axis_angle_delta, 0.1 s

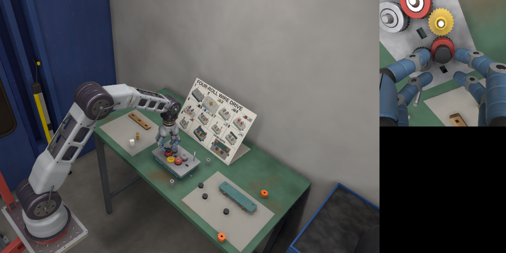R 896 -65 95, 0 0 -100, -89 45 0, 31, tips 19 -24 147, 18 23 147, -18 23 146, -18 -23 146. Base. Camera 125 -819 1156, 59 48 -65, 69 -72 9

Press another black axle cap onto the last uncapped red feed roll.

position: -0.2 -3.0 2.1; rotation: 0.01 0.02 -1.00 9.2; gripper: 3.9; thumb: 0.0 -0.4 0.0; index: 0.0 0.4 0.0; middle: 0.0 0.4 0.0; ring: 0.0 -0.4 0.0
base: 0.0 0.0 0.0
